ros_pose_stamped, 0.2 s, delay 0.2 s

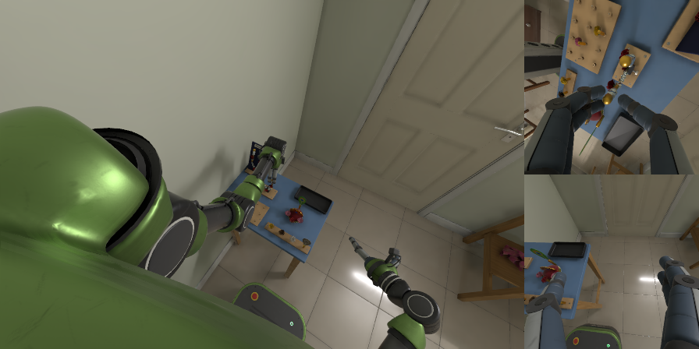R 465 -189 275, 76 11 -64, 14 -99 0, 126, tips 0 -75 146, 12 74 147, -12 74 147. L 602 298 153, -29 -10 -95, 91 29 -31, 17, tips 0 18 146, 12 -17 146, -12 -17 147. Base. Head 32 56. Camera 93 39 1024, 47 30 -83, 54 -84 0
right_pose: {position: {x: 0.4651, y: -0.1890, z: 0.2753}, orientation: {x: -0.904, y: -0.066, z: -0.421, w: 0.030}}
right_gripper: {position: 0.1261}
right_thumb: {thumb_x: 0.0000, thumb_y: -0.0749, thumb_z: 0.1456}
right_index: {index_x: 0.0115, index_y: 0.0737, index_z: 0.1467}
right_middle: {middle_x: -0.0115, middle_y: 0.0737, middle_z: 0.1467}
left_pose: {position: {x: 0.6021, y: 0.2985, z: 0.1533}, orientation: {x: -0.582, y: -0.798, z: 0.126, w: 0.092}}
left_gripper: {position: 0.0174}
left_thumb: {thumb_x: 0.0000, thumb_y: 0.0175, thumb_z: 0.1458}
left_index: {index_x: 0.0115, index_y: -0.0171, index_z: 0.1463}
left_middle: {middle_x: -0.0115, middle_y: -0.0168, middle_z: 0.1466}
base: {forward: 0.0000, left: 0.0000, turn_left: 0.000}
head: {pan: 0.567, tilt: 0.972}

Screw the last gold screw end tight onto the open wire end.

right_pose: {position: {x: 0.4652, y: -0.1890, z: 0.2752}, orientation: {x: -0.904, y: -0.066, z: -0.422, w: 0.030}}
right_index: {index_x: 0.0115, index_y: 0.0736, index_z: 0.1468}
right_middle: {middle_x: -0.0115, middle_y: 0.0736, middle_z: 0.1468}
left_pose: {position: {x: 0.6009, y: 0.3001, z: 0.1527}, orientation: {x: -0.466, y: -0.871, z: 0.139, w: 0.074}}
left_thumb: {thumb_x: 0.0000, thumb_y: 0.0177, thumb_z: 0.1456}
left_index: {index_x: 0.0115, index_y: -0.0173, index_z: 0.1463}
left_middle: {middle_x: -0.0115, middle_y: -0.0167, middle_z: 0.1466}
base: {forward: -0.0001, left: 0.0000, turn_left: 0.000}
head: {pan: 0.566, tilt: 0.972}
